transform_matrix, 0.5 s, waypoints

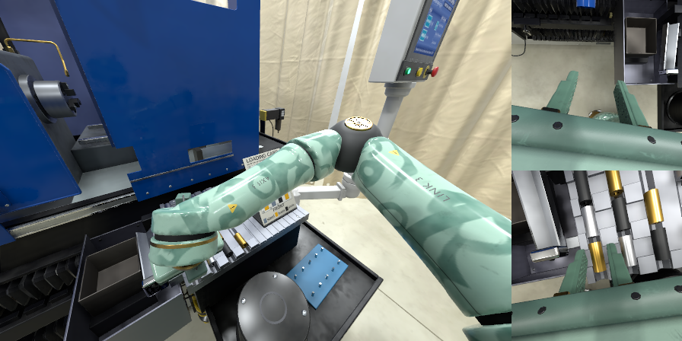R 502 7 186, 45 10 -89, 21 -98 0, 28. L 410 338 378, 50 0 -87, 0 -100 0, 50. Base. Head -23 29. Camera 233 -35 542, 81 -34 -48, -39 -92 0
right matrix: 0.867 0.211 0.452 0.502 0.187 -0.978 0.098 0.007 0.463 0.000 -0.887 0.186; gripper: 0.028
left matrix: 0.866 0.001 0.500 0.410 -0.001 -1.000 0.004 0.338 0.500 -0.004 -0.866 0.378; gripper: 0.050
base: 0.000 0.000 0.000
head: -0.399 0.499

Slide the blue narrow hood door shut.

right matrix: 0.877 0.155 0.455 0.498 0.138 -0.988 0.071 -0.065 0.460 0.000 -0.888 0.251
left matrix: 0.866 0.001 0.500 0.410 -0.001 -1.000 0.005 0.338 0.500 -0.005 -0.866 0.378
